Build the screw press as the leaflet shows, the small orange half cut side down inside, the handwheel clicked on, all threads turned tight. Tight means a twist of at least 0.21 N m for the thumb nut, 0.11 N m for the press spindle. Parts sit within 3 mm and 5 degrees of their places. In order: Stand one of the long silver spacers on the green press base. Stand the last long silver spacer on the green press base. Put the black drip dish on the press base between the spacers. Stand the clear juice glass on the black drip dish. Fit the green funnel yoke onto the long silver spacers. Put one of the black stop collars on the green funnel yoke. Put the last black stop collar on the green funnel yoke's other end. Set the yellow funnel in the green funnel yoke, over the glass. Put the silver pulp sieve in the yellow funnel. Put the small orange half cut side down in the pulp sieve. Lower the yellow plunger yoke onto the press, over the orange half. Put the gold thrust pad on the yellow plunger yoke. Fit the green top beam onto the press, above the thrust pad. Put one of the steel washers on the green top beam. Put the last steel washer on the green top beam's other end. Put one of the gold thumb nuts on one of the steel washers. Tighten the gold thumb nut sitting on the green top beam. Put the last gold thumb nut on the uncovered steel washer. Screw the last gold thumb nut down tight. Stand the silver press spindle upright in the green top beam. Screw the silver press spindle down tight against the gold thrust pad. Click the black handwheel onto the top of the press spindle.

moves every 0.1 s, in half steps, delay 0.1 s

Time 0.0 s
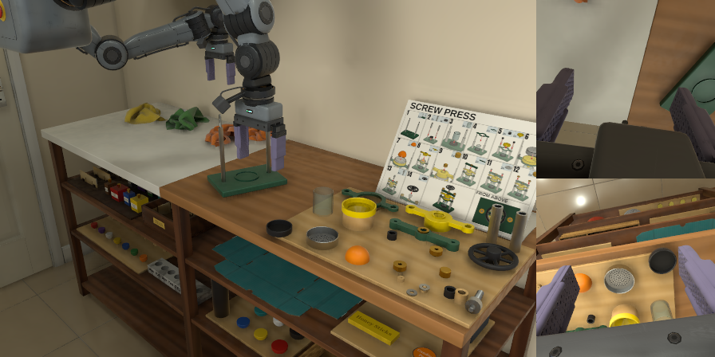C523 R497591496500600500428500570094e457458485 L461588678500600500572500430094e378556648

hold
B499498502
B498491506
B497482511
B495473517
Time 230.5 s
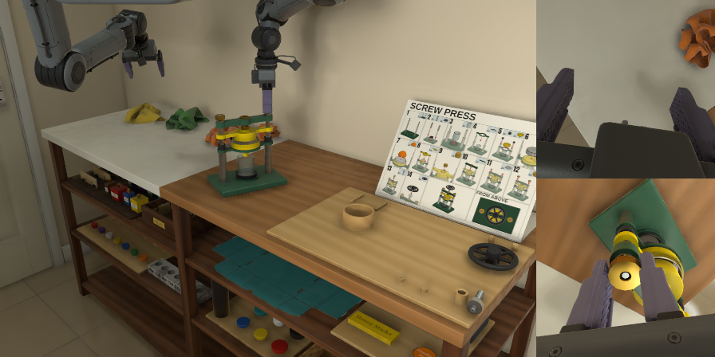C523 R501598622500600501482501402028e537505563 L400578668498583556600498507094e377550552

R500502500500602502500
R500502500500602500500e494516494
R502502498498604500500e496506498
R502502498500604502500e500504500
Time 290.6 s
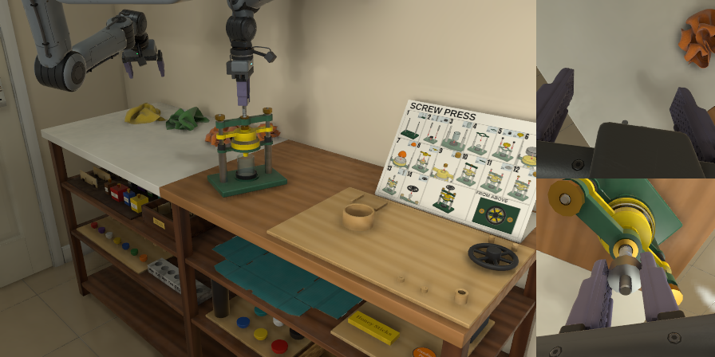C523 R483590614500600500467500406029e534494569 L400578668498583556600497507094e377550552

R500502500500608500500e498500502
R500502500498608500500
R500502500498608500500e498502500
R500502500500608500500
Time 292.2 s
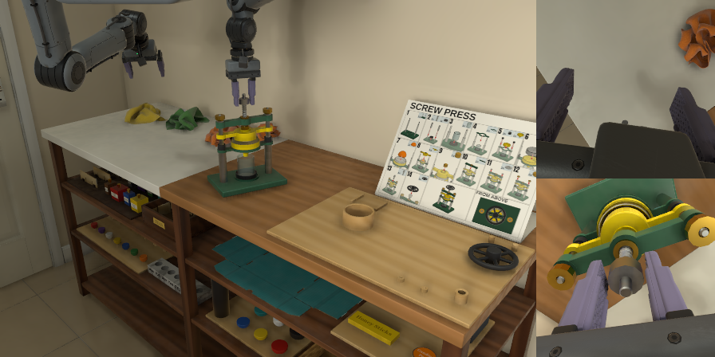C523 R484591614500600500411500455037e534491570 L400578668498583556600497507094e377550552

R498500500500392500500e491472512
R500500500500392500500
R502500500500392500500
R500500500500394500500e487466511
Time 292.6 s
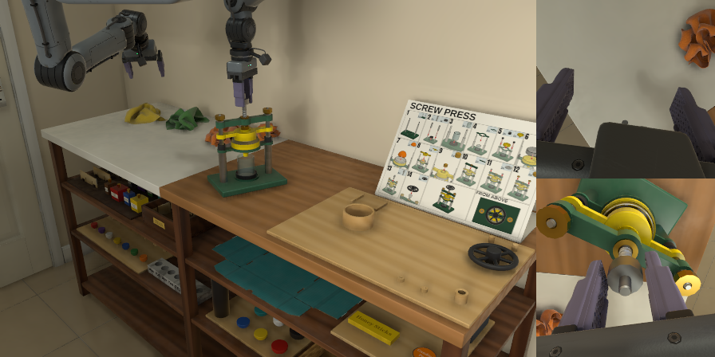C523 R483591614500600500473500404037e532485572 L400578668498583556600497507094e377550552

R498500500500394500500
R500498500500392500500
R502500500500392500500
R500500500500392500500e481464509
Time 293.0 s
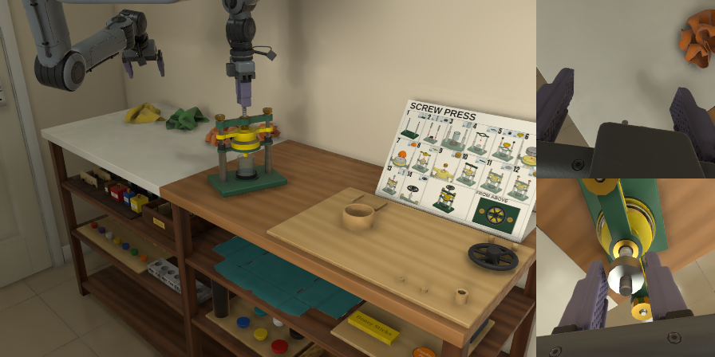C523 R483591614500600500552500415037e529478575 L400578668498583556600497507094e377550552

R500500500500394500500
R500498500500394500500e488482507
R500500500500392500500e498498502
R500500500500392500500e500500500
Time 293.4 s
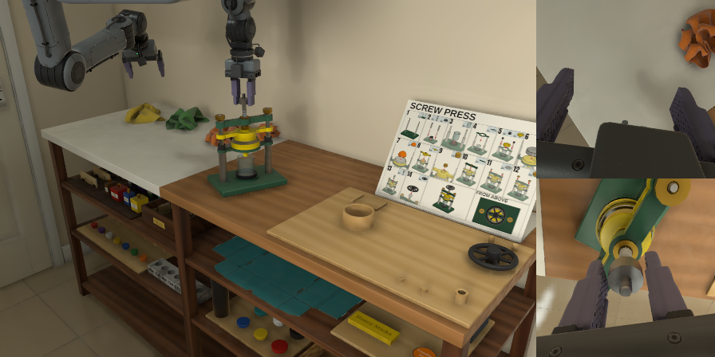C523 R483591614500600500598500480037e526474576 L400578668498583556600498507094e377550552

R500500500500394500500e500500500
R500500500500392500500e502500498
R500500500500392500500e500502502
R500500500500392500500e498498502
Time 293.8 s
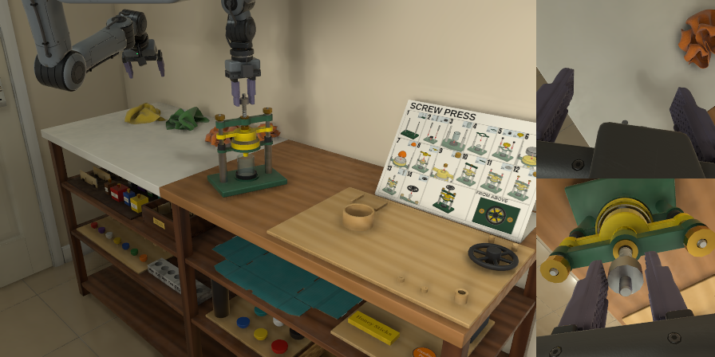C523 R483591614500600500581500558037e526474576 L400578668498583556600498507094e377550552

R500500500498392500500e498500500
R500500500500392500500e502502500 Le500498500
R500498500500394502500e502498500
R500498500500394502500e496490504
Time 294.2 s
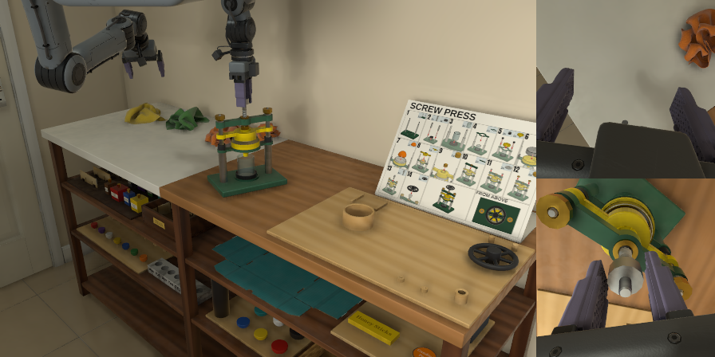C523 R483590614500600500513500599037e526473576 L400578668498583556600497507094e377550552

R500502500500392500500
R498500500500392500500
R500500502500400500463
R502500500500438500500
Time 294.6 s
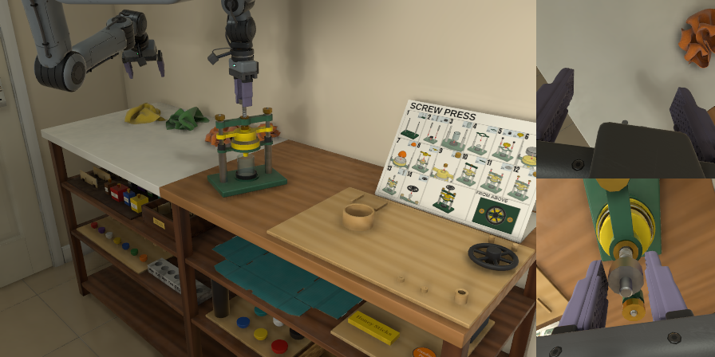C523 R483591614500600500437500578037e522468577 L400578668498583556600498507094e377550552

R500500500500476500500
R500500500
hold
hold
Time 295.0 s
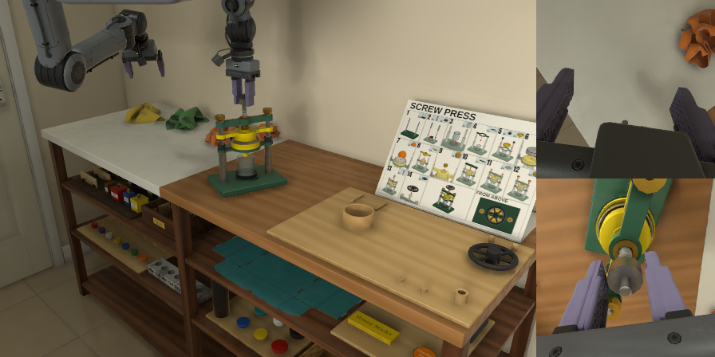C523 R483591614500600500423500564029e521467577 L400578668498583556600498507094e377550552

R500500500
hold
hold
R500500500500546500500
R500500500500592500500
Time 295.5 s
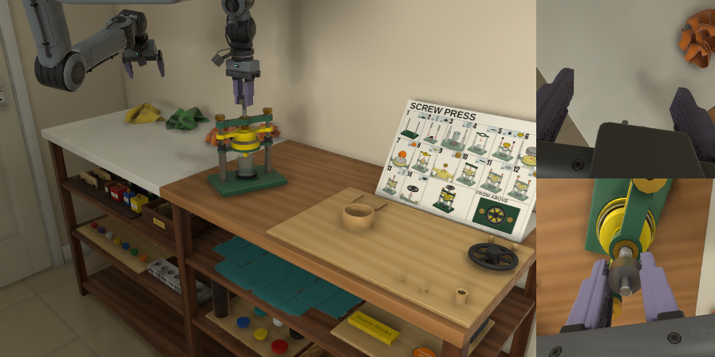C523 R483591614500600500433500574029e522468577 L400578668498583556600497507094e377550552

R500500500500606500500
R500500500500608500500
R500500500500608500500
R500500500500608500500
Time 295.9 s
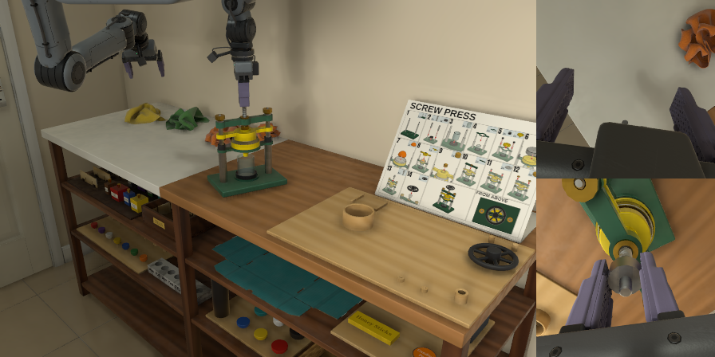C523 R483591614500600500508500600029e528476575 L400578668498583556600497507094e377550552

R500500500500608500500
R500500500500608500500
R500500500500606500500
R500500500500606500500
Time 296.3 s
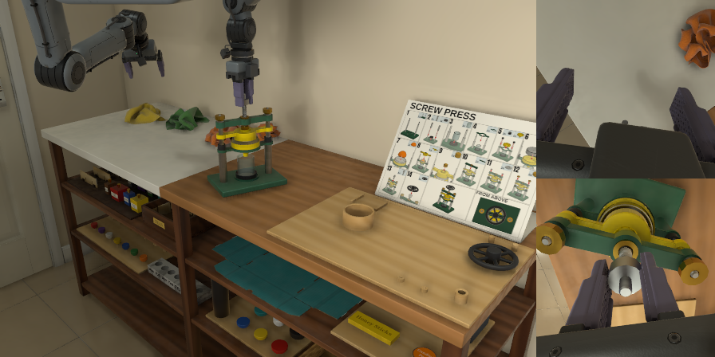C523 R483591614500600500578500562029e531483573 L400578668498583556600497507094e377550552

R500500500500608500500
R500500500500608500500
R500500500500608500500
R500500500500608500500
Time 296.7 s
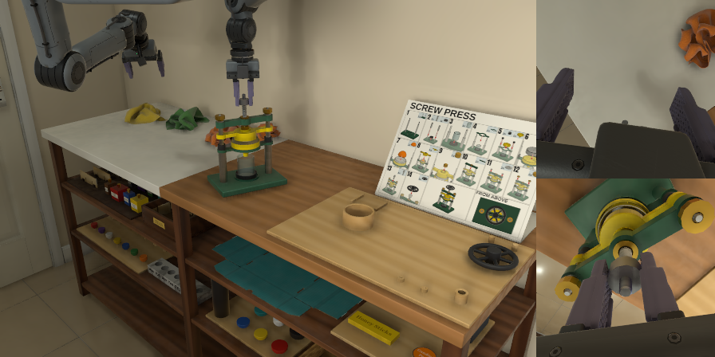C523 R483591614500600500599500485029e534490571 L400578668498583556600497507094e377550552

R500500500500608500500
R500500500500608500500e502522492
R500500500500608500500e500506498
R500500500500608500500e500500500
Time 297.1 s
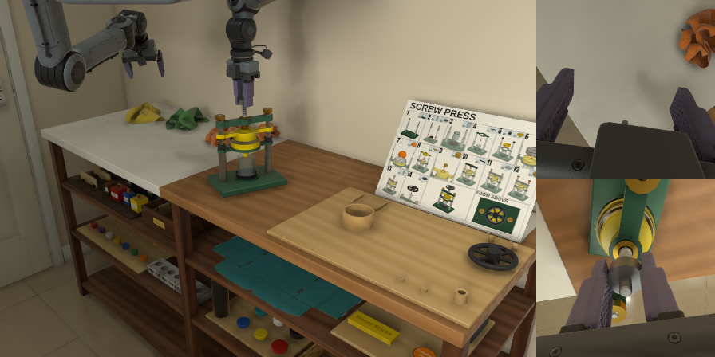C523 R483591614500600500556500417029e534495569 L400578668498583556600497507094e377550552

R500500500500606500500e498498502
R500500500500606500500e500506498
R500502500500608500500e500502500
R500502500500608500500e500496502
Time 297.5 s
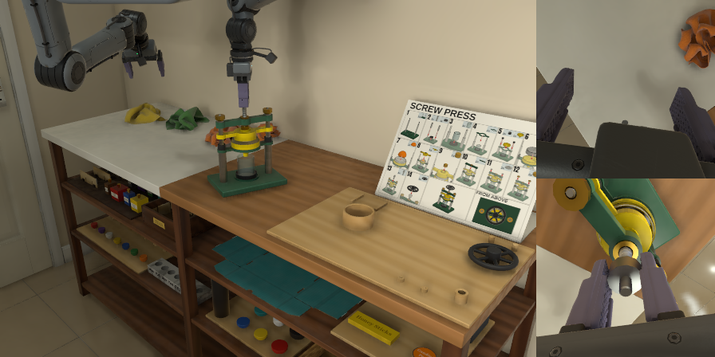C523 R483591614500600500477500403029e534495569 L400578668498583556600497507094e377550552

R500502500500608500500e500500500
R500502500500608500500e500504498
R500502500500608500500e500504498
R500502500500608500500e500498500
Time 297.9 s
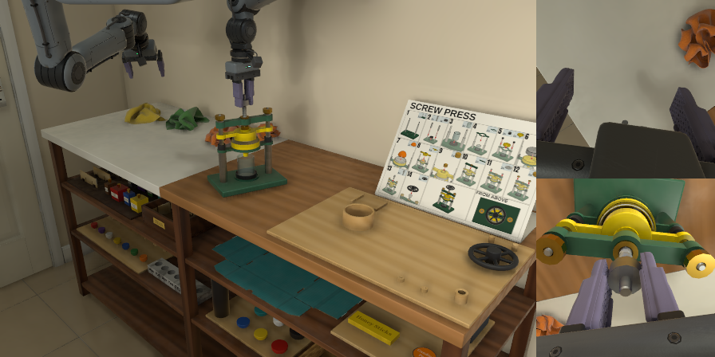C523 R483591614500600500413500450029e534495569 L400578668498583556600497507094e377550552

R500502500500608500500
R500502500500600500510e500516494
R500502500500562500508
R500500500500522500500
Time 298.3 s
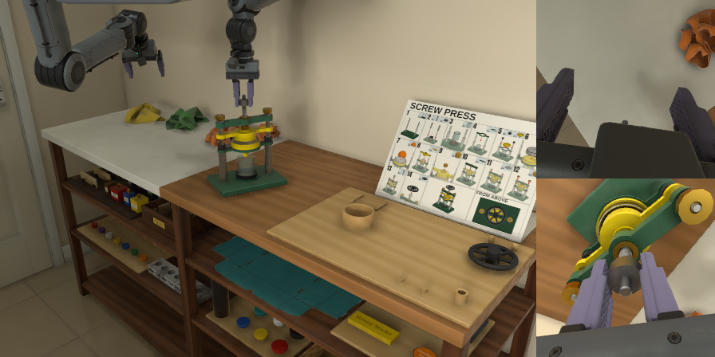C523 R483592614500600500401500515029e534497568 L400578668498583556600497507094e377550552

hold
hold
hold
R500500500500492500500
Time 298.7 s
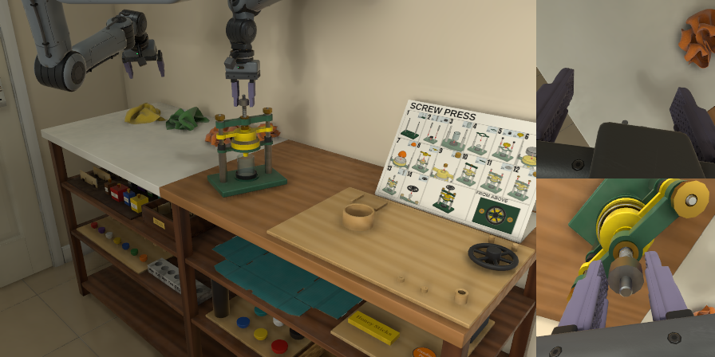C523 R484592614500600500401500517037e534497568 L400578668498583556600497507094e377550552

R500500500500454500500
R500500500500414500500
R500500500500396500500
R500500500500392500500e495470512
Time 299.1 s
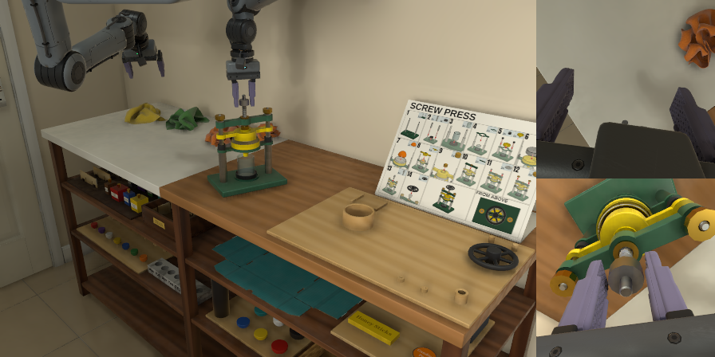C523 R484592614500600500407500463037e534494569 L400578668498583556600497507094e377550552

R498500500500392500500
R500500500500392500500
R500500500500394500500e491470512
R500498500500394500500
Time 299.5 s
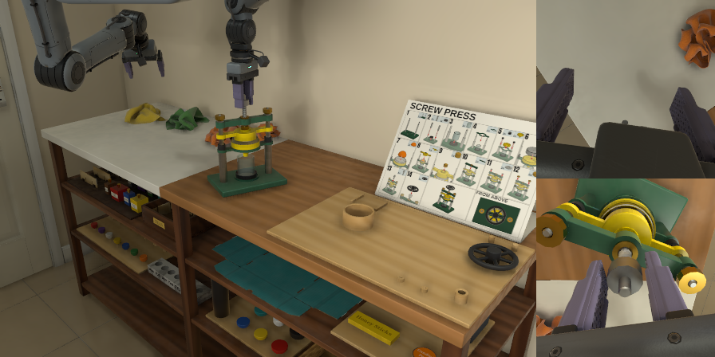C523 R483592614500600500463500407037e532488572 L400578668498583556600497507094e377550552

R500498500500392500500
R500500500500392500500e489466509
R500500500500392500500
R500500500500394500500
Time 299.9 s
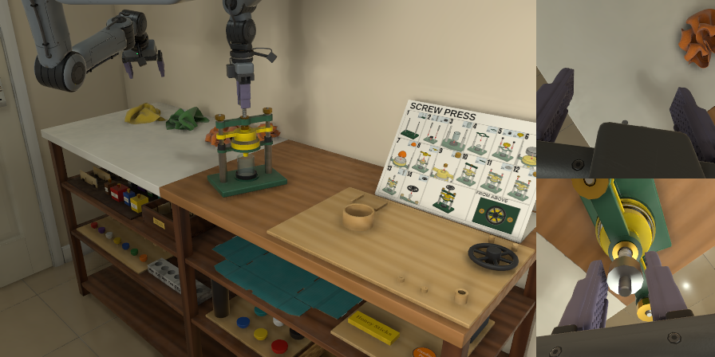C523 R483592614500600500544500410037e530481574 L400578668498583556600498507094e377550552

R500500500500394500500e481466509
R500500500500392500500
R500498502500392500500e486480507
R500500500498394500500e496496500
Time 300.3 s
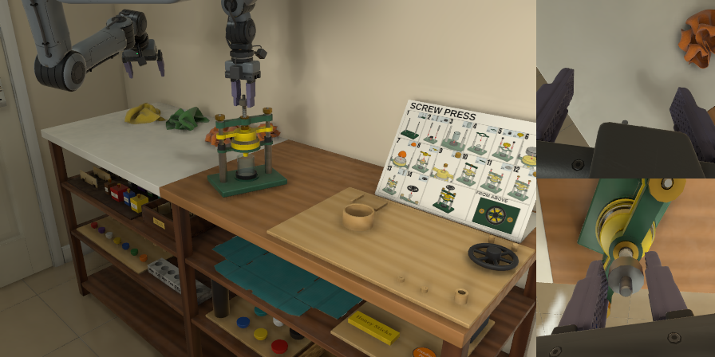C523 R483592614500600500596500470037e526474576 L400578668498583556600498507094e377550552

R500500500500392502500e500498502
R500500500500392502500e500498502
R500500498500394500500e500500500
R500500500500394500500e500502500
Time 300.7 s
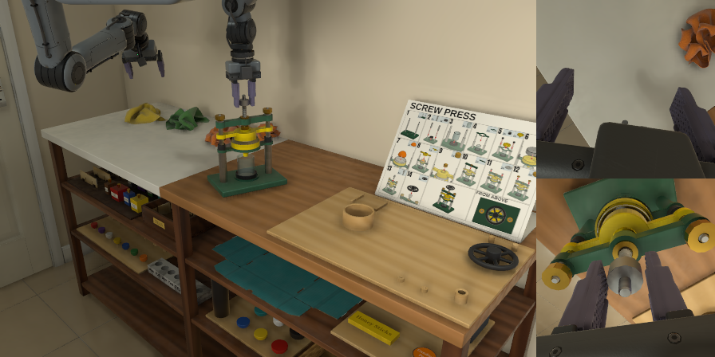C523 R483592614500600500587500549037e526474576 L400578668498583556600497507094e377550552

R500500500500392500500e502502498
R500500500500392500500e498500502
R500500500500392500500e500500500
R500500500500392502500e502500500
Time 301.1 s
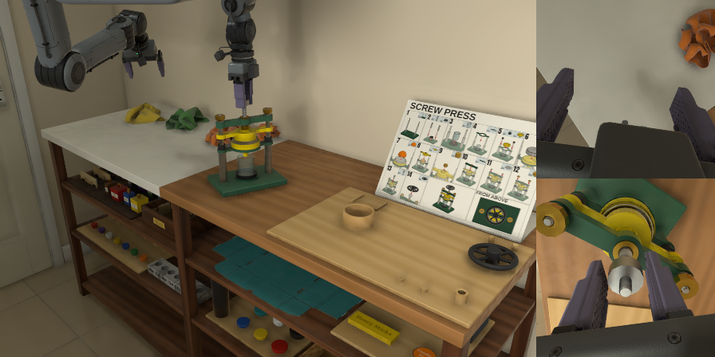C523 R483592614500600500523500597037e526474576 L400578668498583556600498507094e377550552

R500500500500392502500e500496500
R500500500500392500500
R498500500500392500500
R500498502500400500463
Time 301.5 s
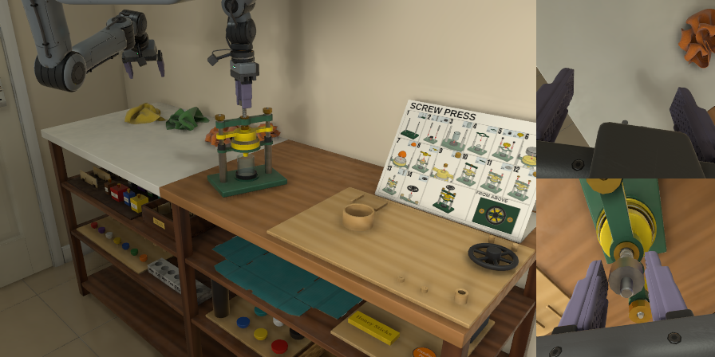C523 R483592614500600500444500583037e523471577 L400578668498583556600498507094e377550552

R502500500500438500500
R500500500500478500500
R500500500500496500500
hold
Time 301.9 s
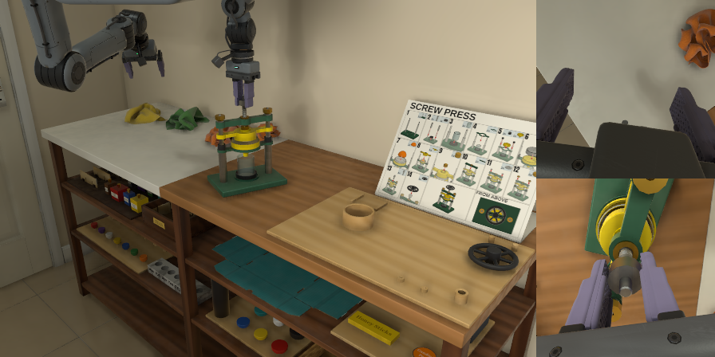C523 R483592614500600500423500564029e521468577 L400578668498583556600498507094e377550552

hold
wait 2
R500500500500546500500
R500500500500592500500
R500500500500606500500
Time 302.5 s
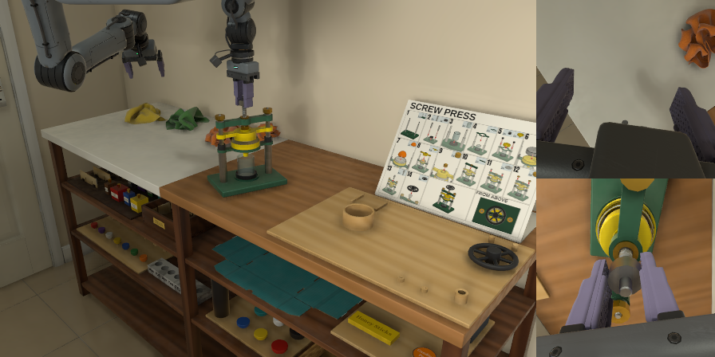C523 R483592614500600500449500586029e524471577 L400578668498583556600497507094e377550552

R500500500500606500500
R500500500500608500500
R500500500500608500500
R500500500500608500500
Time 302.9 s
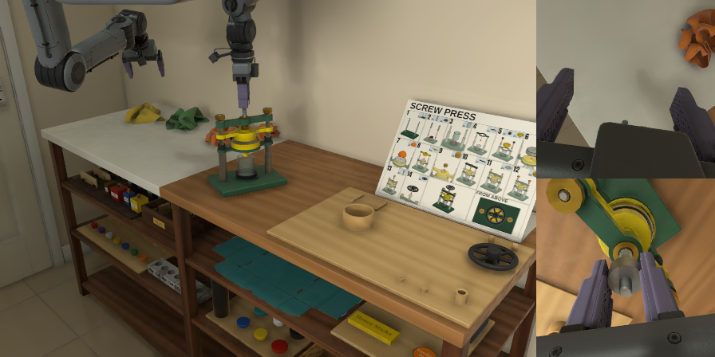C523 R483592614500600500528500596029e529479575 L400578668498583556600497507094e377550552

R500500500500608500500
R500500500500608500500
R500500500500608500500
R500500500500608500500
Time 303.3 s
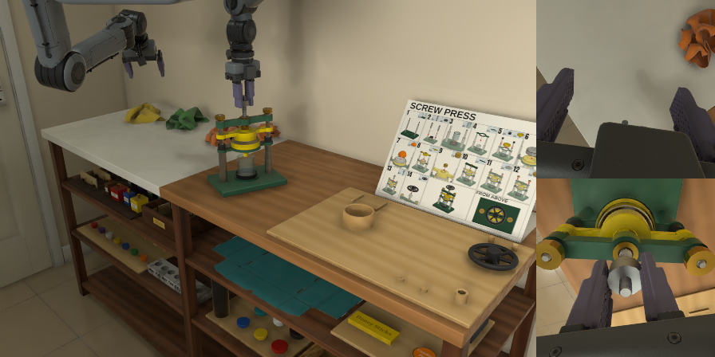C523 R483592614500600500590500545029e532486572 L400578668498583556600497507094e377550552

R500500500500608500500
R500500500498608500500e502524492
R500500500498608500500
R500500500500608500500
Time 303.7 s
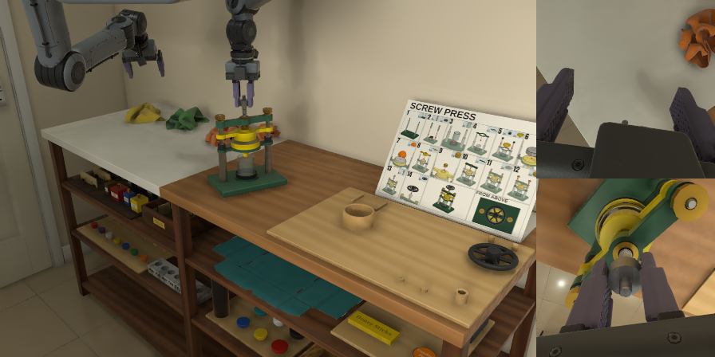C523 R483592614500600500593500464029e533492570 L400578668498583556600497507094e377550552

R500500500500608500500
R500502500500608500500e500514496
R500502500500608500500e500502500
R500502500500608500500e498498502
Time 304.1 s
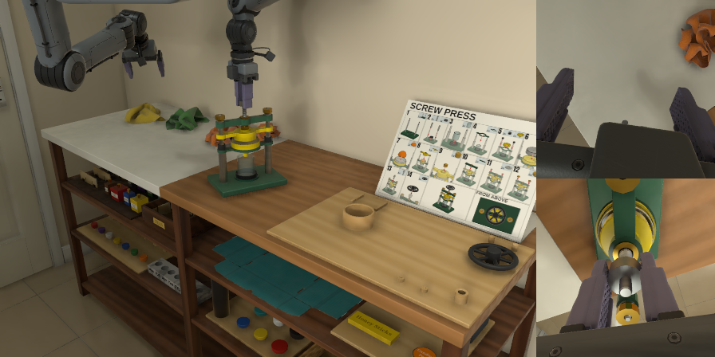C523 R483592614500600500537500407029e534496569 L400578668498583556600497507094e377550552

R500502500500608500500
R500502500500606500500e498504500
R500502500500608500500e500496502
R500502500500608500500e498498502
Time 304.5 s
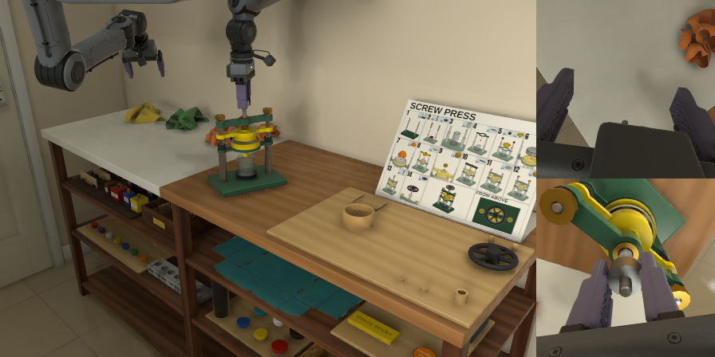C523 R483592614500600500458500409029e534496569 L400578668498583556600497507094e377550552

R500502500500608500500e498500502
R500502500500608500500e500502500
R500502500500608500500e500506498
R500502500500608500500e498506498
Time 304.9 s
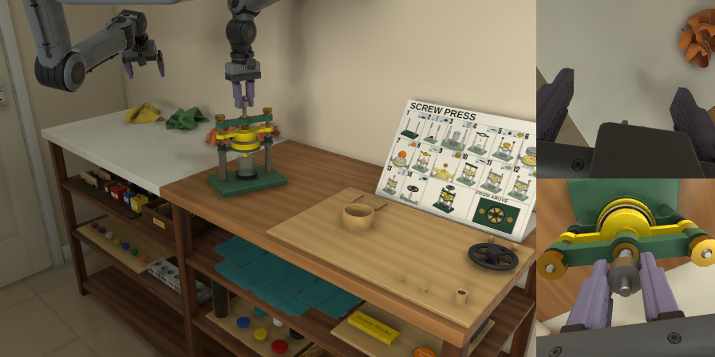C523 R483592614500600500405500470029e534497569 L400578668498583556600498507094e377550552

R500502500500600500510
R500502500500562500508
R500500500500522500500
hold
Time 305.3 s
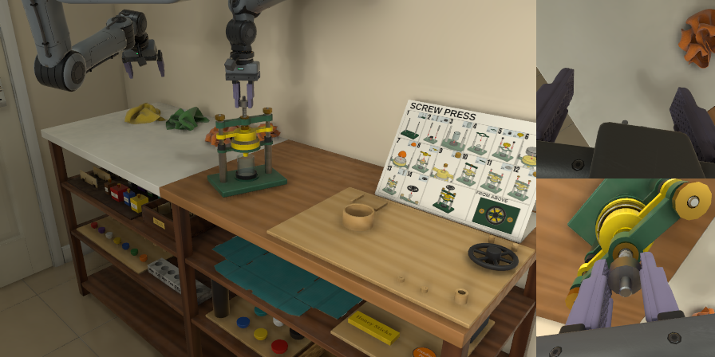C523 R483593614500600500402500518029e534499568 L400578668498583556600497507094e377550552

hold
hold
R500500500500492500500
R500500500500454500500
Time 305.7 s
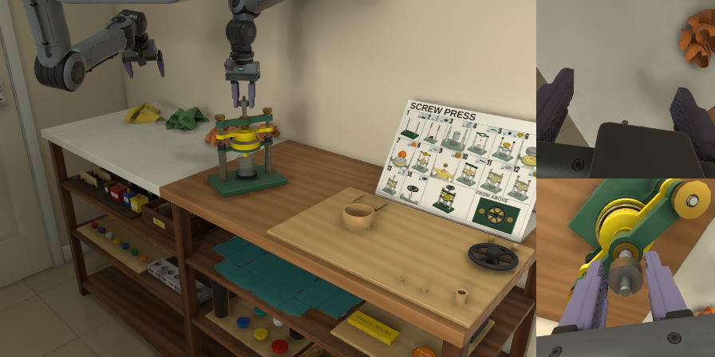C523 R483593614500600500401500515037e534499568 L400578668498583556600497507094e377550552

R500500500500414500500e499476510
R498500500500396500500
R500500500500392500500
R500500500500392500500e493472512
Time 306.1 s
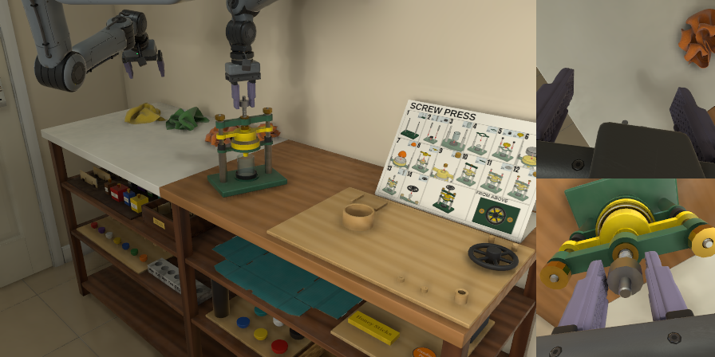C523 R483593614500600500416500446037e533494570 L400578668498583556600498507094e377550552

R500500500500392500500
R500498500498392500500
R500500500498394500500e491464510
R500500502500394502500
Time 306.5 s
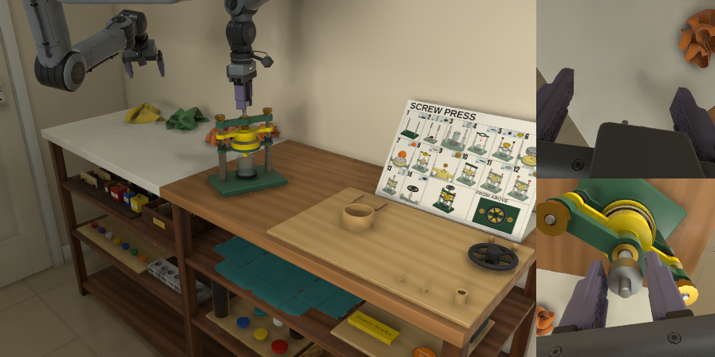C523 R483593614500600500482500402037e531487572 L400578668498583556600498507094e377550552

R500500500500392500500
R500500498500392500500
R498498500500392502500e487468509
R500498500500392500500
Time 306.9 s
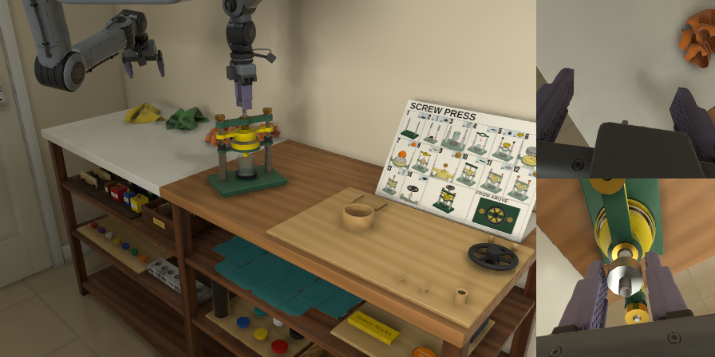C523 R483593614500600500561500420037e529480575 L400578668498583556600498507094e377550552

R502500500500394500500
R500500500500394502500
R500500500500394502500e494490504
R500500500502392500500e502502500
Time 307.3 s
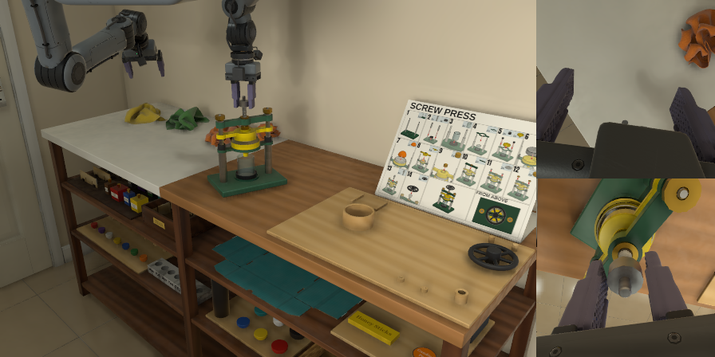C523 R483593614500600499599500490037e526475576 L400578668498583556600497507094e377550552

R500500500500392500500e498498500
R500500500500392500500e500502500
R500500502500392500500e500504500
R500500500500392500500e498496500
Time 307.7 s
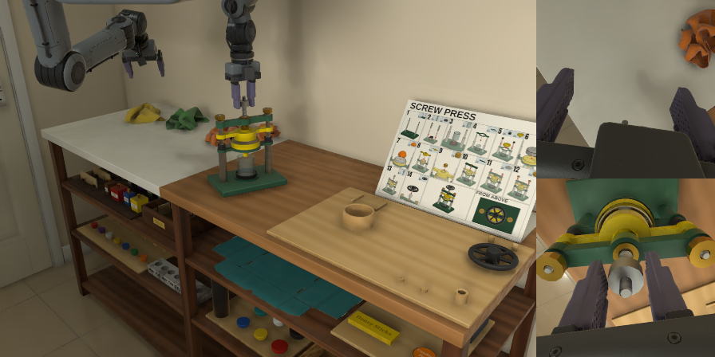C523 R484593614500600500575500566037e526476576 L400578668498583556600497507094e377550552

R500498500500392502500e502498500
R500500500500394500500e502500498
R500502500500394500500e500500498
R498500500500392500500e494492502
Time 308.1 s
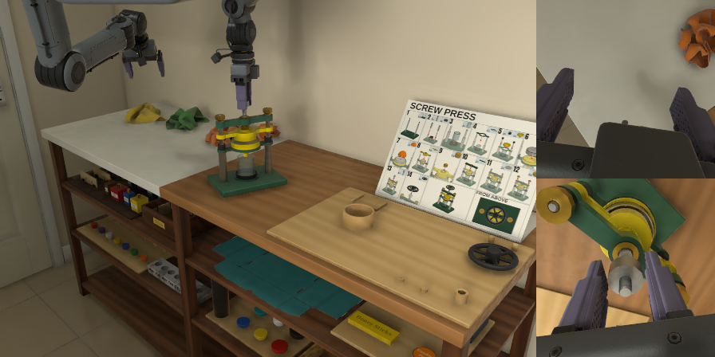C523 R483593614500600500503500600037e526475576 L400578668498583556600498507094e377550552

R500500500500392500500
R500500500500392500500
R500498502500400500463
R500500500500438500500
